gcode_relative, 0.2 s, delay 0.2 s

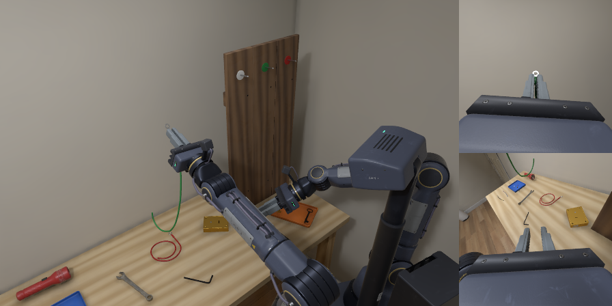R 354 112 954, 24 84 -49, 90 -38 -22, 22. L 444 357 1286, 93 19 32, 25 -96 -15, 5. Base. Camera -392 578 1760, 76 -36 -54, -45 -89 -4

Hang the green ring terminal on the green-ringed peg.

T1 G91 G1 X-10.4 Y-45.0 Z6.4 A2.6 B0.9 C1.2 S22.4
T2 G91 G1 X7.2 Y-48.3 Z-0.7 A1.1 B-3.4 C-0.7 S0.0
